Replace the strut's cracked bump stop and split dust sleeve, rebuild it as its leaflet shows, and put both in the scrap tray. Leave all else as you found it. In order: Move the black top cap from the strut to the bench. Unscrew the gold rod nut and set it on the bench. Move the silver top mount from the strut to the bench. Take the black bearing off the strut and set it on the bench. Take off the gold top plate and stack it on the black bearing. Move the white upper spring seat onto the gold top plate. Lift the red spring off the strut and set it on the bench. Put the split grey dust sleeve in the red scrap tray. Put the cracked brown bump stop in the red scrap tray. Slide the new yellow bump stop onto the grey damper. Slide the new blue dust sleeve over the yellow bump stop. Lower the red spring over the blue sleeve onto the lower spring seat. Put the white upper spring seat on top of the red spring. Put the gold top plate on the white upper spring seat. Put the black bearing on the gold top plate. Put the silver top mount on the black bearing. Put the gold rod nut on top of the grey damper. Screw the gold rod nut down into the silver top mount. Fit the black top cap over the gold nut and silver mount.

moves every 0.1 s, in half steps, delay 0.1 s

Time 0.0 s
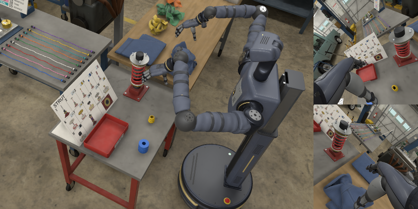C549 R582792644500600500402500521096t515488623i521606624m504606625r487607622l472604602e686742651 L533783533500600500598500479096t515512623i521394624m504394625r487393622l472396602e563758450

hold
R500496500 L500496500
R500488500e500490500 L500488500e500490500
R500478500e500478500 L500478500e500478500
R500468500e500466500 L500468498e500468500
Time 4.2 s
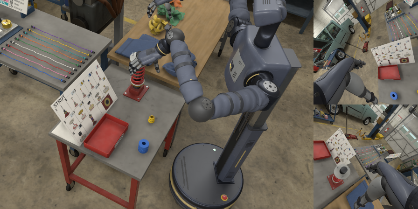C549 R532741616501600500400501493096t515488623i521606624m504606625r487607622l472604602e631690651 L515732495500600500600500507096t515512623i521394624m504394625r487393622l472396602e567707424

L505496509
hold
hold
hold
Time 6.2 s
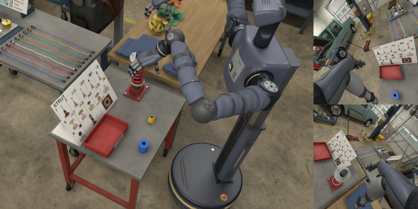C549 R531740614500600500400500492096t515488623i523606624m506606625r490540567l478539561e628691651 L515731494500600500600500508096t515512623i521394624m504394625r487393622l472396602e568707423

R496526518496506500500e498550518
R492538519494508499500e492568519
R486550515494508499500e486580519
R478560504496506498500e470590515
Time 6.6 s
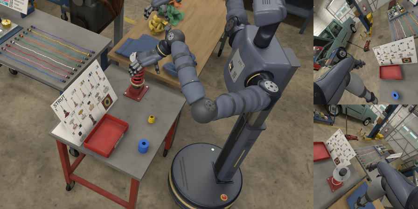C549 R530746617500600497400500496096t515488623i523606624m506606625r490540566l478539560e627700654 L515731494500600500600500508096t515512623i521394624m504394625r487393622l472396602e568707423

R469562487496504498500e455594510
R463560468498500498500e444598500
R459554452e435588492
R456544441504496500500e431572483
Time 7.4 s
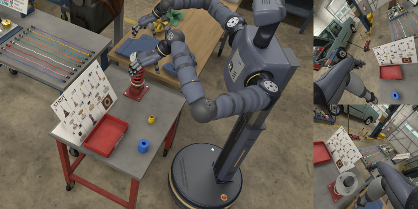C549 R514767602501600497400501494096t515488623i523606624m506606625r490540566l478539560e603733651 L515731494500600500600500508096t515512623i521394624m504394625r487393622l472396602e568707423

R490502479e479506490
hold
hold
hold
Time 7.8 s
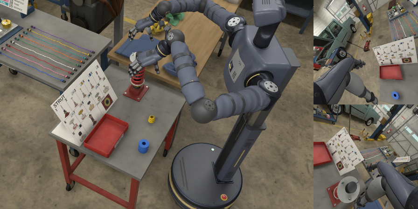C549 R511767597500600500400500492096t515488623i523606624m506606625r490540566l478539560e597735648 L515731494500600500600500508096t515512623i521394624m504394625r487393622l472396602e568707423

hold
R500508498t500505501i501491501m500494500 L503490486500498500500
R500524498t500512501i501485501m500488500 L509480471500496500500
R500554498i500486501m500488500 L517480445500492500500
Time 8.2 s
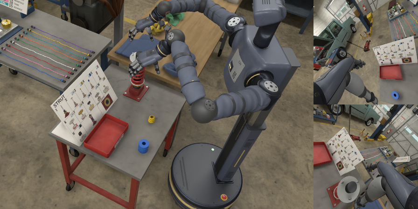C549 R511768597500600500400500492096t515489623i523603625m506605625r490540566l478539560e598736648 L515730493500600500600500509096t515512623i521394624m504394625r487393622l472396602e568706423

R500576500t500513500i500489500m500488500 L526486422500488500500
R502576498t500511500i500496500m500488500 L531492407500488500500
R502558498t500507500i500496500m500495500 L532498401500488500500
R500532500t500505500i500497500m500495500 L532502399500486498500e561508430
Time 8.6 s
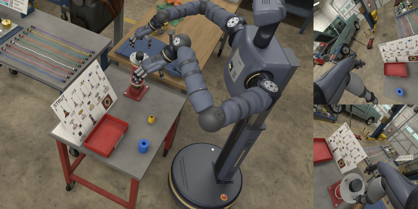C549 R511782597500600500400500492069t515504624i524587626m506589625r490540566l478539560e599739648 L520727478500600500599500516096t515512623i521394624m504394625r487393622l472396602e575707412

R500512500t500512500i500494500m500496500r500500499l501501499 L532502399500486498500e567508432
Rt500502500i500498500m500498500r499500500l501500500 L532504401500488500500e568512440
Rt500499500r499500500 L532506403498488500500e570516445
L530506400498486500500e573514449
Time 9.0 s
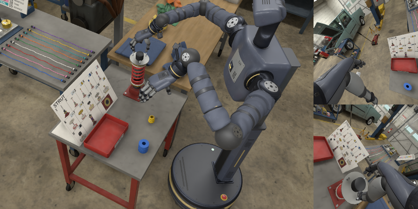C549 R511787597500600500400500492054t515514624i524583626m506584625r490540566l479539559e600740648 L527728456500600501597500526096t515512623i521394624m504394625r487393622l472396602e590710397

Ri500501500 L530506400500486498500
Rr501500500 L532508401500486498500
L532510401500486500500
L532512403500488500500
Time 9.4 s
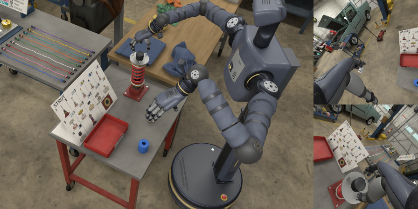C549 R511786597500600500400500492060t515510624i524584626m506584625r490540566l479539560e600740648 L534729434500600500593500536096t515512623i521394624m504394625r487393622l472396602e606713387

L532514403498488500500
L529516404498486500500
L527520412500488500500
L520524438500490500500
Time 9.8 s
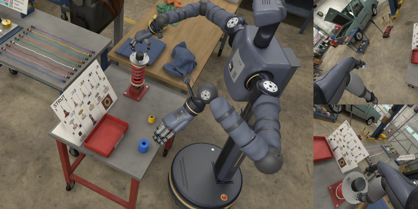C549 R512786597500600500400500492060t515509624i524584626m506584625r490540566l479539560e600740648 L541733412500600500589500545096t515512623i521394624m504394625r487393622l472396602e624717381

L512526463
L504516484
L500506496500498500500
hold
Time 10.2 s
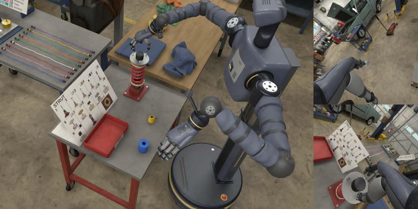C549 R512786596500600500400500492060t515509624i524584626m506584625r490540566l479539560e600740648 L544737403500600500587500549096t515512623i521394624m504394625r487393622l472396602e633718380

hold
R500514500
R498528500
R498532500
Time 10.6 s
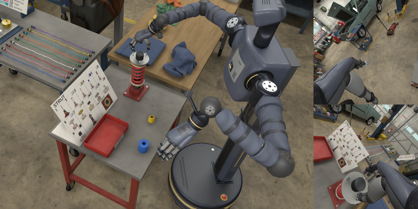C549 R511787597500600500400500492060t515509624i524584626m506584625r490540566l479539560e600740648 L544737403500600500587500550096t515512623i521394624m504394625r487393622l472396602e633718380

R500526500
R500522500
R500516500
R500510500
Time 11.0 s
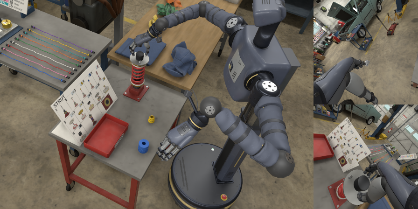C549 R511794597500600500400500492060t515509624i524584626m506584625r490540566l479539560e600742648 L544737403500600500587500550096t515512623i521394624m504394625r487393622l472396602e633718380

hold
hold
hold
Rt500509500i500492500m501492500
Rt500512500i500489500m501488500
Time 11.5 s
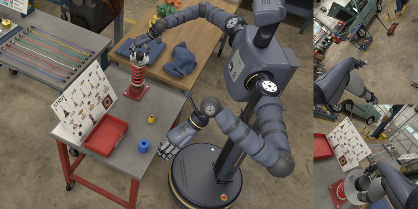C549 R511795597500600500400500492060t515510624i524584626m506584625r490540566l479539560e600743648 L544737403500600500587500550096t515512623i521394624m504394625r487393622l472396602e633718380

Rt500512500i500488500m500488500
Rt500510500i500487500m500488500
Rt500505499i499496499m500497499
Rt502522495i498490497m500490496r500500498l500500498
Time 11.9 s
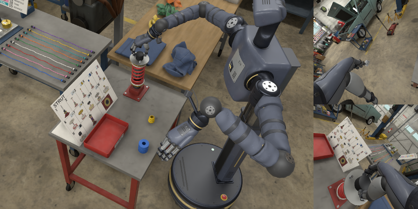C549 R511795597500600500400500492041t515517625i524573626m507573626r490540566l479539560e600743648 L544737403500600500587500550096t515512623i521394624m504394625r487393622l472396602e633718380

R502500500t504538487i498484495m499485493r500500497
Rt504542484i498480494m499482492l501500497
R500492500t504542484i498478494m499479492r500500497l501501497
R500478500r500500497
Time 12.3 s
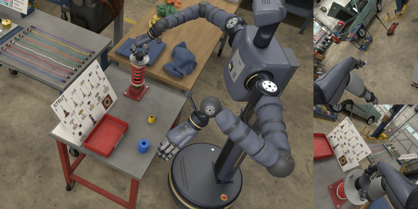C549 R511795597500600500400500492038t515520624i524573625m506573625r491540563l479539557e600743648 L544737403500600500587500550096t515512623i521394624m504394625r487393622l472396602e633718380

R500462498i497477493l500500497
R502454498r499500497l500500498
R500444496
R499430488500498500500r500501497l500501498
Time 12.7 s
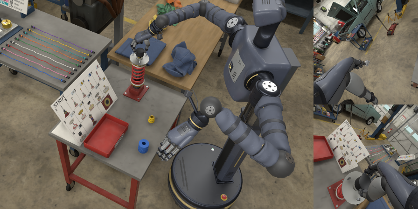C549 R511787596500600500400500492038t515520624i525573625m506573625r490540560l479539554e600741648 L544737403500600500587500550096t515512623i521394624m504394625r487393622l472396602e633718380

R499436472
R499462450
R499496428r499501498l500501499
R499524411500498500500e451532463
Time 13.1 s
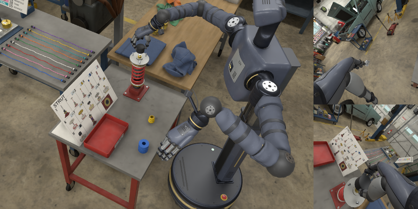C549 R511776588500600500400500491038t515520624i525573625m506573625r491541558l479540552e595741646 L544737403500600500587500550096t515512623i521394624m504394625r487393622l472396602e633718380

R499546407
R499556409r500502499l500501499
R500564414500498500500
R500570418
